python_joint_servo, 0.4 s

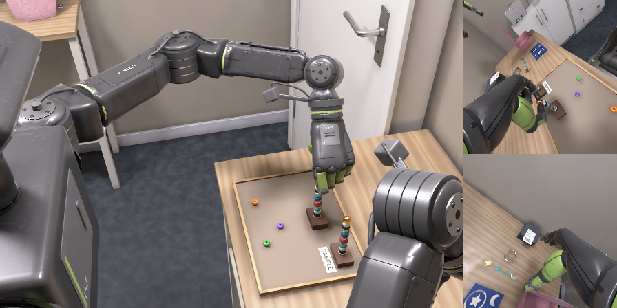R joints 93 37 -59 89 -117 98 -137, 573 -194 304, 0 0 -100, 100 0 0, 96, tips 15 -12 123, 21 106 124, 4 106 125, -13 107 122, -28 104 102. L joints 87 43 -86 75 121 -76 -69, 520 183 116, 0 0 -100, 11 99 0, 3, tips 18 -34 106, 18 -58 108, 6 -44 64, -10 -43 57, -22 -41 52. Torso joints 360. Base. Camera 271 -485 853, 9 73 -67, 98 -17 -5
right.servo_j([1.619, 0.638, -1.023, 1.553, -2.048, 1.708, -2.392])
right.gripper.move(0.096)
right.move_thumb(0.015, -0.012, 0.123)
right.move_index(0.021, 0.106, 0.124)
right.move_middle(0.004, 0.106, 0.125)
right.move_ring(-0.013, 0.107, 0.122)
right.move_little(-0.028, 0.104, 0.102)
left.servo_j([1.515, 0.756, -1.494, 1.310, 2.118, -1.331, -1.197])
left.gripper.move(0.003)
left.move_thumb(0.018, -0.034, 0.106)
left.move_index(0.018, -0.058, 0.108)
left.move_middle(0.006, -0.044, 0.064)
left.move_ring(-0.010, -0.043, 0.057)
left.move_little(-0.022, -0.041, 0.052)
torso.move(0.360)
base.move(0.000, 0.000, 0.000)

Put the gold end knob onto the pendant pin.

right.servo_j([1.619, 0.639, -1.022, 1.556, -2.047, 1.709, -2.391])
left.servo_j([1.535, 0.874, -1.532, 1.529, 1.965, -1.079, -0.754])
left.gripper.move(0.014)
left.move_thumb(0.017, -0.024, 0.108)
left.move_index(0.017, -0.068, 0.108)
left.move_middle(0.006, -0.043, 0.068)
left.move_ring(-0.010, -0.041, 0.060)
left.move_little(-0.022, -0.040, 0.054)
